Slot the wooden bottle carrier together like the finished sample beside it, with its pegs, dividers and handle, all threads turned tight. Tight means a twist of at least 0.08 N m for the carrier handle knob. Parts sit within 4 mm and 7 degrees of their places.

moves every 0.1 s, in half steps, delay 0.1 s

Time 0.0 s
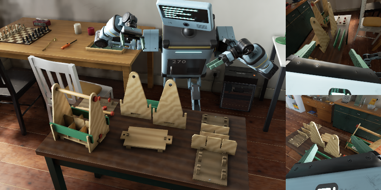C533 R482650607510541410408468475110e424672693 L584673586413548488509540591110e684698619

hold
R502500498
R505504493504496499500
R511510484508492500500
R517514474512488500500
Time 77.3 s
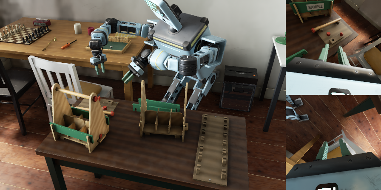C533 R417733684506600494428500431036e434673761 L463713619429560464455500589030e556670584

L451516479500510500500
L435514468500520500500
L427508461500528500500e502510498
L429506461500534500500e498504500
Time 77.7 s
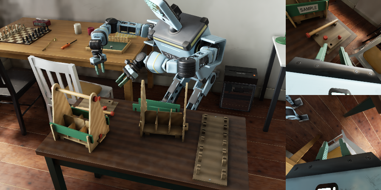C533 R417733684506600494428500431036e434673761 L451716614426560471464500593040e554673584

L435508468500536498500
L442514477500534500500
L447520488502534500500
L453530499502536500500
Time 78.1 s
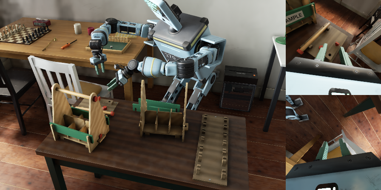C533 R417733684506600494428500431036e434673761 L437719608422561491489501599040e553674585

L456534505500534502500
L461540510498532502500
L466542515498532500500
L473540518500528500500
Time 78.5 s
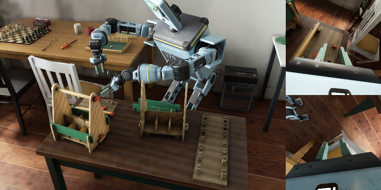C533 R417733684506600494428500431036e434673761 L428726610422561512515500599040e547681589

L481532516500522500500
L489518508
L496506503
hold
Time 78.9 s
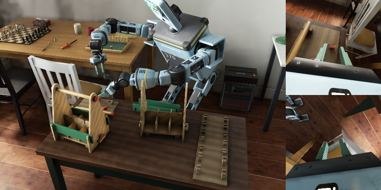C533 R417733684506600494428500431036e434673761 L424732613424561522527500596040e543690594

hold
hold
L500500500500502500500
L498508500
L492524502
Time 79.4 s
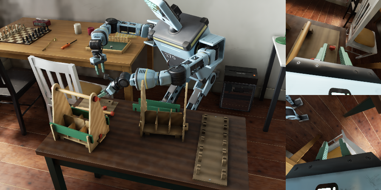C533 R417733684506600494428500431036e434673761 L424732613424561522528500596040e543690594

L490536502498500500500
L491536504
L494524501
L498512500
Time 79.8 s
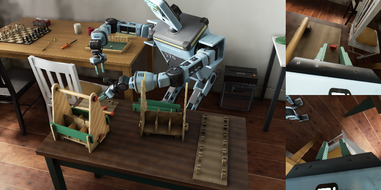C533 R417733684506600494428500431036e434673761 L422739613424561522528501596040e541694597

hold
hold
R500500500500500500496 L500500500500500500460
hold
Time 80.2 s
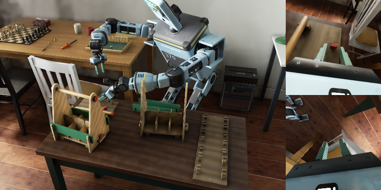C533 R417733684506600494428500431036e434673761 L422740613424561522528501596040e541695597

hold
hold
R500498500 L500496500
R502476498 L500474502
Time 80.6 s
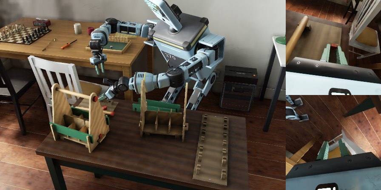C533 R417733684506600494428500431032e434673761 L422740613424561522528501596021e541695597

R503448495 L503448506
R505434495 L520434520500502500500
R504434497 L537430542500504500500
R502456500 L550434555502506500500e534432467
